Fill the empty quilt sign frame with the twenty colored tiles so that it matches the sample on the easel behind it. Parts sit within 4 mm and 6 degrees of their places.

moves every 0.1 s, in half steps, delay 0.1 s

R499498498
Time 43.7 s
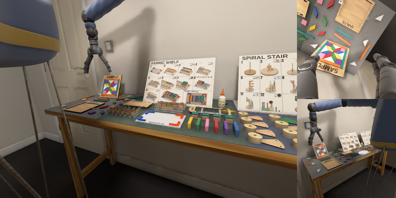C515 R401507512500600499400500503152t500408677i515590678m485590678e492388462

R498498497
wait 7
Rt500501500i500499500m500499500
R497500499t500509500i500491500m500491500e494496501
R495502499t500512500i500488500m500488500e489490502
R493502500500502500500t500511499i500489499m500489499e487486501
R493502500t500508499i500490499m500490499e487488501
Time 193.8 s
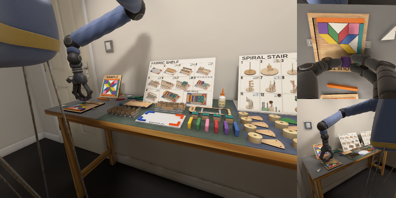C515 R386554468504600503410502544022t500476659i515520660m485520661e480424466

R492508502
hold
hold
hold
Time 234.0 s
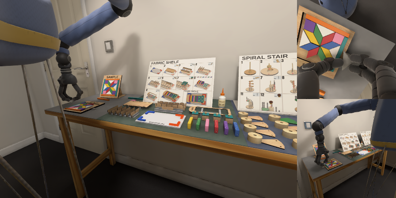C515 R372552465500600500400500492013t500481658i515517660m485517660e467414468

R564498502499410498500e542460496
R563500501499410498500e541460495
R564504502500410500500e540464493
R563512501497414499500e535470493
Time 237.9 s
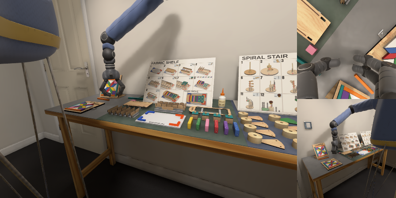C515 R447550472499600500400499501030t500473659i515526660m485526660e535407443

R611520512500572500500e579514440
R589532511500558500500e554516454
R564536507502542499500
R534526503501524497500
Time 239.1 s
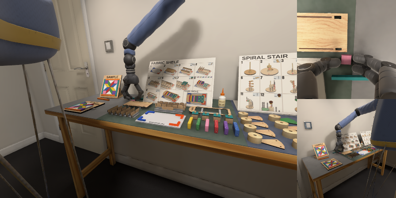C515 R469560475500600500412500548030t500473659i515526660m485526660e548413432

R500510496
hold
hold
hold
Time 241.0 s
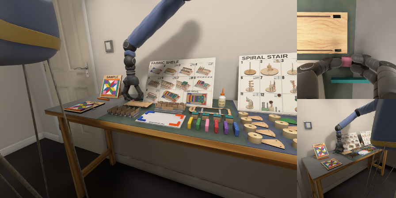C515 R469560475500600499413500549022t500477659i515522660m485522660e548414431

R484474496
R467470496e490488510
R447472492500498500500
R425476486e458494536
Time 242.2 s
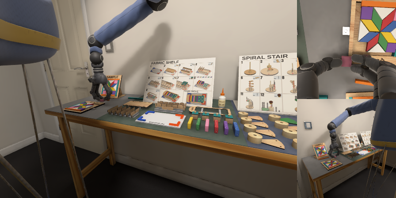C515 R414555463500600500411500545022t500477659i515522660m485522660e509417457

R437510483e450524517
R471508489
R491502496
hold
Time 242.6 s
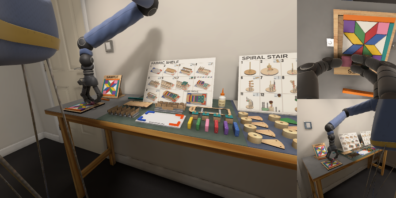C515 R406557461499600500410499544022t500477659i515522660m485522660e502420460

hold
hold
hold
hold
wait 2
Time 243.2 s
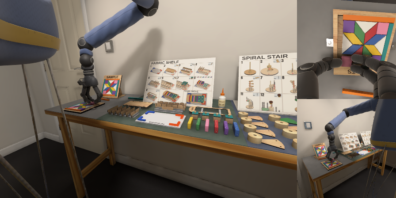C515 R406557461499600500410499544022t500477659i515522660m485522660e502420460

R499498498
hold
R499498498
hold
R499498498
hold
R499500498
R500502496499498498500
R499506494
R497506495500498500500
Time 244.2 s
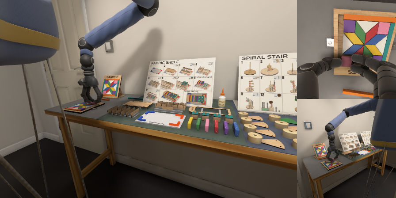C515 R406558460500600499410500543022t500477659i515522660m485522660e501420460

R495506496
R494502497
R494500497
R496500498
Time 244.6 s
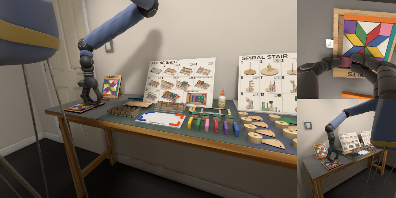C515 R405559460499600499410500543022t500477659i515522660m485522660e501421460

hold
hold
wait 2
Rt500502499i500498499m500498499
R498496497t500499500i500499500m500499500
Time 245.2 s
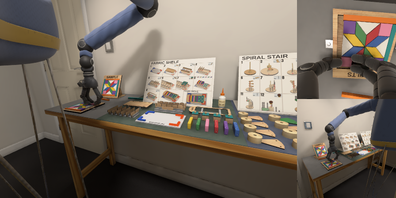C515 R405559460499600499410499543022t500477659i515522660m485522660e501422460

R498494497t500498500i500502500m500502500
R500490500502498499500
R513478506502490499500
R530464515500476500500
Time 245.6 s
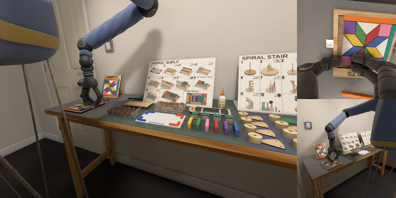C515 R407556461499600500408499538025t500475659i515523660m485523660e502420460

R560458532500456500500e553450481
R584462546499438498500e568442474
R598476554499428498500
R600490553500426500500e569462467
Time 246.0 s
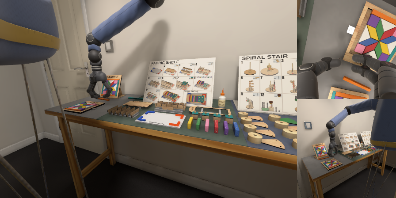C515 R423550469500600500400500500026t500475659i515524660m485524660e515409455

R601494555500426500500e562460467
R600496553500426500500
R600500553499424498500
R601498555502426499500e539472472
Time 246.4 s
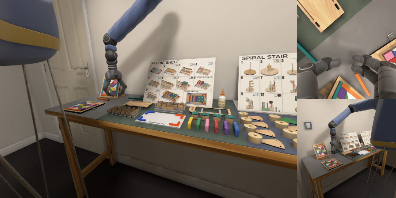C515 R447550483499600499419499442026t500475659i515524660m485524660e527401447

R597510552502428499500e539486475
R590524547502432499500e547528470
R578536543502442499500
R554544524501462497500
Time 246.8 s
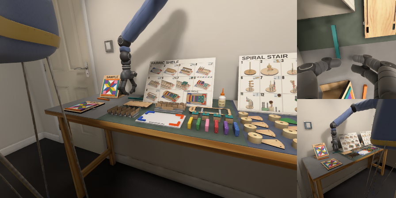C515 R466557492499600499453499412026t500475659i515524660m485524660e536403442

R525530515501480497500
R504520502502492499500
R498508497
Re532568475
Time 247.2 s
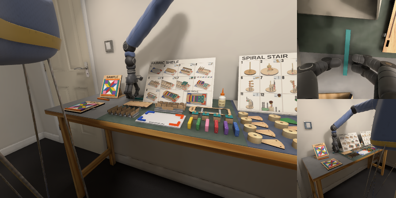C515 R468561493500600499458499409026t500475659i515524660m485524660e535406442

R499498498
Re528568477
Re528568477
Re531568477
Re530568476
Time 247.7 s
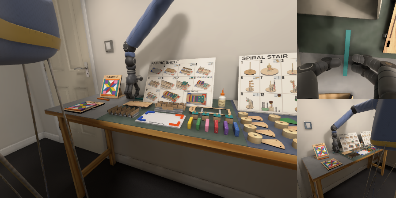C515 R468561493500600500458500409026t500475659i515524660m485524660e535406442

Re530568476
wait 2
Rt500502500i500499500m500499500
R497498499t500506500i500495500m500495500e503514498
R496498500500502500500e505518497
Ri500495500m500495500
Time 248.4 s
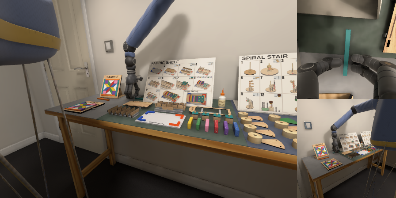C515 R467561494500600500457500410016t500481659i515519660m485519660e536407442

Rt500503500i500495500m500495500
Ri500495500m500495500
Rt500503500i500495500m500495500
Rt500504500i500495500m500495500
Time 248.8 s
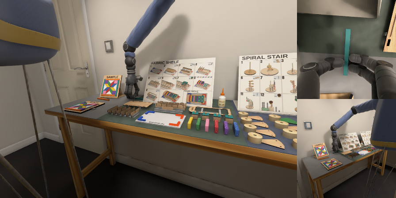C515 R467561494500600500457500410009t500483659i515514660m485514660e536407442

Rt500504500i500495500m500495500
Rt500504500i500494500m500495500
Rt500501498i500498498m500498498
Rt500503496i500497497m500497497
Rt500505496i500496497m500496497
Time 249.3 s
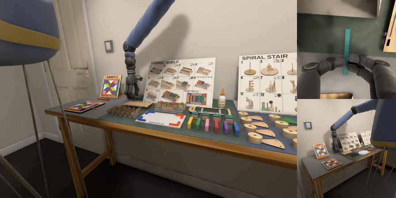C515 R467561494500600500457500410005t500484659i515512660m485512660e536407442

Ri500497498m500497498
hold
hold
hold
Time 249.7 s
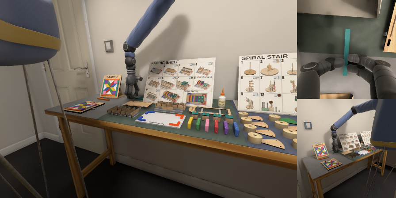C515 R467561494500600500457500410005t500484659i515512660m485512660e536407442

R497494499e505514497
R497490499e510522494
R495482496500504500500e515522489
R488470491500510500500e512512493
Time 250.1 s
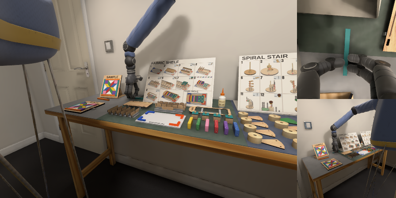C515 R467559494500600499456499410005t500484659i515512660m485512660e538410440

R466458473500526500500
R440452456500542500500
R419458445499556498500e476488519
R407476436499566498500e463498528
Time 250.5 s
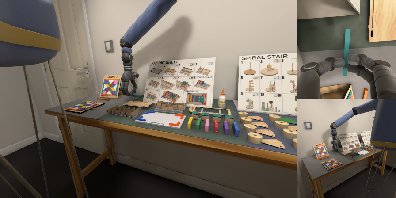C515 R456551486500600500433500426005t500484659i515512660m485512660e537409441

R401488433500572500500
R404496431500572500500
R407496431498572501500e458534527
R404498431498572501500e446534531
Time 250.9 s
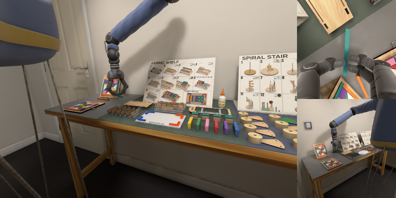C515 R438550474500600500407500464005t500484659i515512660m485512660e528413447

R403500432500572500500e445536532
R401508430500572500500e440542532
R408514433498568501500e436542530
R420520442499558503500
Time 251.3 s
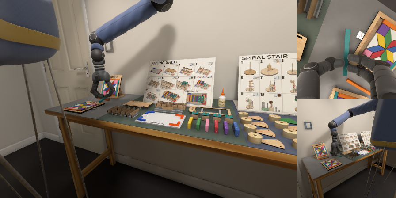C515 R418551459500600500401500516005t500484659i515512660m485512660e514421454

R437528456500546500500
R463522473500528500500
R483512487500512500500
hold
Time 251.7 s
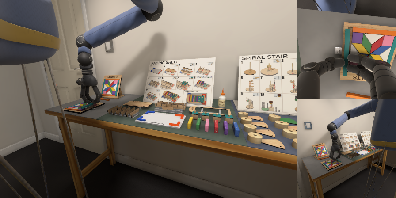C515 R407556451500600500410500543005t500484659i515512660m485512660e506428457

R499500498
hold
hold
hold
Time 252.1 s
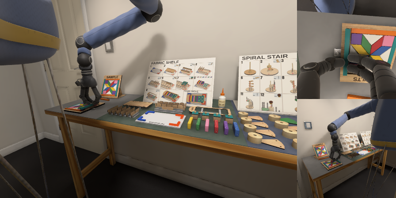C515 R407556451500600500410500543005t500484659i515512660m485512660e506428457

R497502499
R496506498500502500500
R496508498
R495506499
R495504499
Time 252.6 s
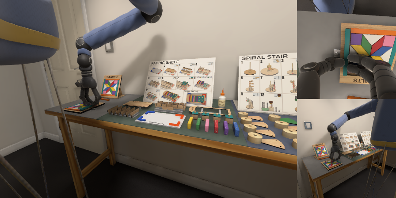C515 R407558451500600500410500544005t500484659i515512660m485512660e506430457

R495502496
R497500495
hold
hold
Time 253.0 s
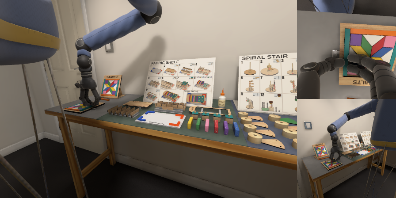C515 R406559451500600500410500544005t500484659i515512660m485512660e505431457

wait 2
Rt500503498i500498499m500498499
Rt500501500i500499500m500499500
R497494499t500498500i500502500m500502500
R498490501500498500500t500497500i500503500m500503500
R500480512502486499500t500496500i500505500m500505500
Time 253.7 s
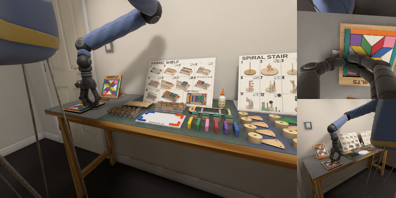C515 R406558451500600500410500543008t500483659i515513660m485513660e506430457

R504474528505470497500t500498500
R512472556508444493500e489456509
R516476579509422488500t500501500e482448513
R517484589508412486500e473448513
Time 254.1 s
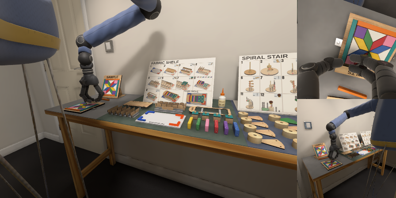C515 R409553465504600506400504499013t500481659i515517660m485517660e504421459

R516494588507412484500e475456512
R518500587506412483500e472464512
R517504585505414481500
R517512581505420481500
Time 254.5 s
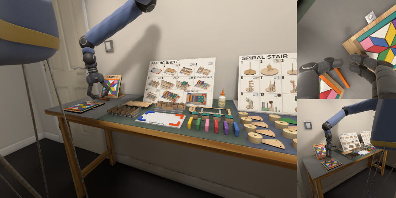C515 R413554482509599513417515446013t500481659i515517661m485517660e497413462

R515520570505432481500e468484512
R510522550504450486500
R503514526502472492500
R501508506
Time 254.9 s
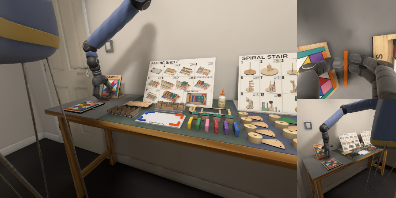C515 R416558493513597518445522420013t500481659i515517660m485517660e492411463

hold
hold
hold
hold
hold
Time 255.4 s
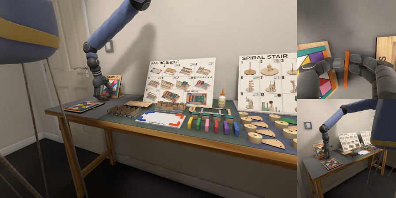C515 R416559493513597519445523419013t500481659i515517660m485517660e492411463

R496498498
hold
hold
R497496499
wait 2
R499502498
R501506497
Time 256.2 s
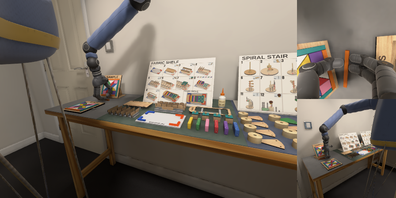C515 R416559494513597519445523419013t500481659i515517660m485517660e491411464

R501510497
R501510497
hold
hold
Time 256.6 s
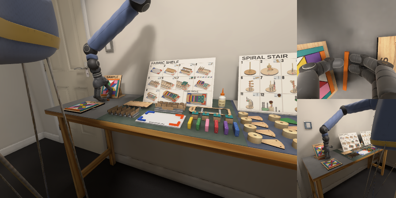C515 R416561493513597519445523419013t500481659i515517660m485517660e491413463

hold
Rt500506500i500494500m500495500
R499498498
Ri500494500m500495500
Rt500500499i500499499m500498500
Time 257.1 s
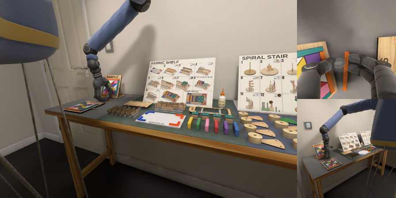C515 R416561493513597519445523419005t500485660i515513661m485513661e492413463

Rt500502497i500498498m500499499
Rt500504496i500497498m500498498
Rt500506497i500496498m500497498
Rt500505497
